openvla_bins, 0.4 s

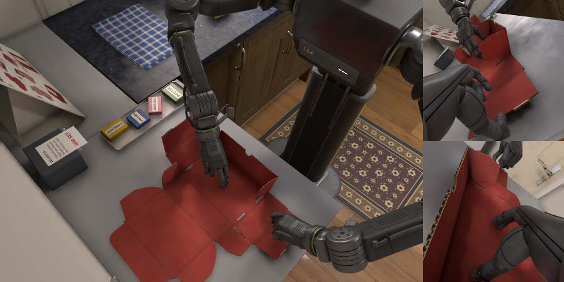R 17 84 952, -2 59 80, 34 76 -55, 78, tips 13 -6 104, 20 86 105, 5 84 105, -8 34 56, -18 33 50. L 183 230 846, -11 50 86, 72 63 -28, 28, tips 14 -11 91, 13 -65 91, 6 -37 62, -8 -34 55, -18 -33 49. Base. Camera 841, 2 -57 -82

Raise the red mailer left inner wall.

128 128 128 128 128 128 248 128 128 128 128 128 128 128 129 128 128 128 128 128 128 128 125 122 124 128 128 128 39 128 127 127 128 128 128 128 128 128 128 128 128 128 128 128 128 128 128
